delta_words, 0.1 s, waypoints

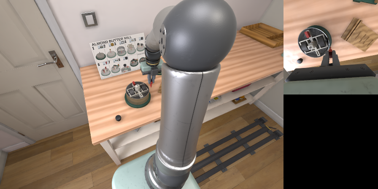R 52 482 496, 0 100 0, 97 -1 26, 9. Camera 628, 0 77 64, 100 0 0

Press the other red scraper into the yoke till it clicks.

R left 47 down 10 near 37 ccw 7 close 9
